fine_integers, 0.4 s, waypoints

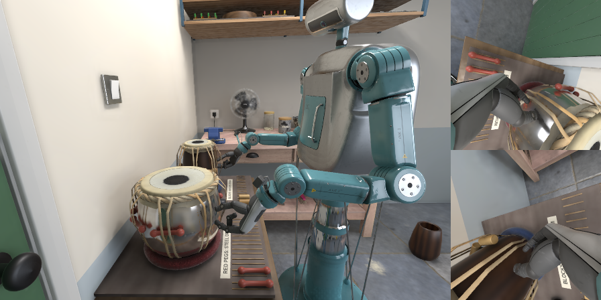R 501 -264 137, 90 39 -17, -2 -37 -93, 19, tips 15 24 124, 15 72 126, 6 43 74. L 480 307 177, 89 -43 -13, -3 -35 94, 11, tips 15 -29 125, 15 -67 126, 6 -44 74. Base. Camera 449 854 526, 1 -96 -27, -100 -1 -3
50080,-26444,13727,-17153,7515,-10741,1885,1505,2361,12444,1510,7169,12557,616,4322,7390,48015,30700,17724,16891,6982,10575,1113,1537,-2897,12452,1488,-6653,12594,620,-4366,7418,0,0,0

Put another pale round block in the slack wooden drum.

43738,-19997,12898,-21855,5571,-9267,1862,1495,2375,12444,1473,7077,12554,611,4323,7402,42853,32279,16567,21598,5213,9502,1032,1554,-2935,12452,1500,-6517,12504,583,-4317,7352,-5,-1,0
